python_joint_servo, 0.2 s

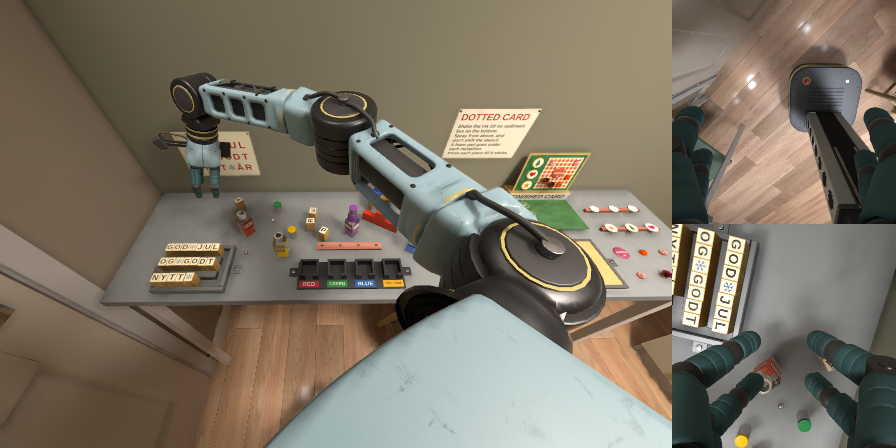R joints 91 21 -95 42 103 -75 50, 664 -174 166, 15 23 -96, 86 -51 1, 33, tips 19 -24 131, 19 24 131, -19 24 131, -19 -24 131. L joints 149 81 -117 141 120 -103 151, 282 259 297, 0 0 -100, 0 -100 0, 112, tips 19 66 131, 19 -66 131, -19 -66 131, -19 66 131. Torso joints 696. Base. Head -46 50. Camera 108 -54 591, 45 -46 -77, -71 -70 0
right.servo_j([1.594, 0.369, -1.651, 0.740, 1.804, -1.315, 0.879])
right.gripper.move(0.033)
right.move_thumb(0.019, -0.024, 0.131)
right.move_index(0.019, 0.024, 0.131)
right.move_middle(-0.019, 0.024, 0.131)
right.move_ring(-0.019, -0.024, 0.131)
left.servo_j([2.608, 1.416, -2.047, 2.457, 2.096, -1.798, 2.636])
left.gripper.move(0.112)
left.move_thumb(0.019, 0.066, 0.131)
left.move_index(0.019, -0.066, 0.131)
left.move_middle(-0.019, -0.066, 0.131)
left.move_ring(-0.019, 0.066, 0.131)
torso.move(0.696)
base.move(0.000, 0.000, 0.000)
head.move(-0.794, 0.873)

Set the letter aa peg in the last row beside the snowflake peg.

right.servo_j([1.500, 0.527, -1.719, 0.907, 1.691, -0.894, 1.448])
left.servo_j([2.606, 1.418, -2.049, 2.460, 2.092, -1.798, 2.637])
torso.move(0.697)
